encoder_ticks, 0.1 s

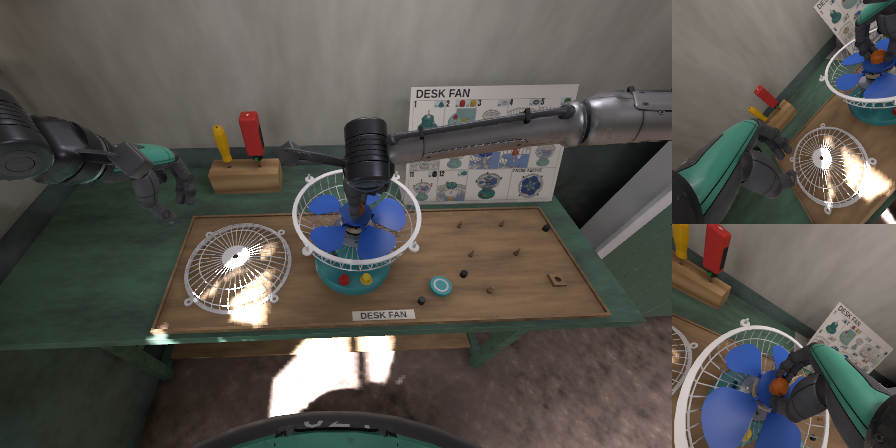R joints 98 29 -109 111 51 -77 101, 469 -40 1031, 0 -1 -100, 98 -17 0, 25, tips 16 26 125, 24 66 126, 6 66 126, -10 43 56, -22 42 51. L joints 63 86 -64 133 64 -60 40, 409 253 1091, 0 0 -100, -98 22 0, 23, tips 15 -28 124, 24 -66 125, 7 -65 126, -10 -40 66, -21 -39 60. Torso joints 375. Base. Head 0 49. Camera 86 -1 1429, 64 0 -76, 0 -100 0
3159,2383,808,3311,2634,1167,3193,25,16,26,125,24,66,126,6,66,126,-10,43,56,-22,42,51,2764,3022,1320,3561,2776,1366,2507,23,15,-28,124,24,-66,125,7,-65,126,-10,-40,66,-21,-39,60,375,0,0,2048,2048,2602

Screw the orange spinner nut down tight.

3184,2485,779,3347,2643,1412,2871,31,15,23,125,24,70,126,6,69,126,-10,44,55,-21,42,51,2767,3023,1323,3562,2780,1363,2506,22,15,-28,124,24,-66,125,7,-65,125,-10,-41,66,-21,-39,59,373,0,0,2048,2048,2601
